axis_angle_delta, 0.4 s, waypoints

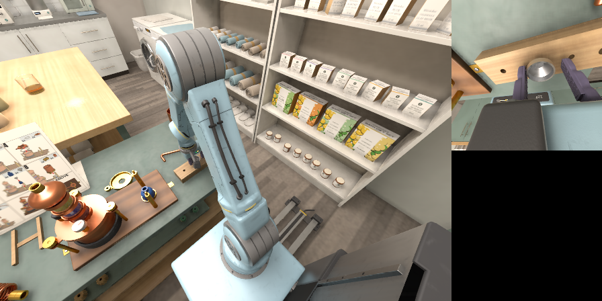R 445 -46 53, 0 1 -100, 0 -100 -1, 51. Base. Camera 0 134 643, 51 -43 -75, -65 -76 0

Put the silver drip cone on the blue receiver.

position: 0.0 0.0 0.0; gripper: 1.1
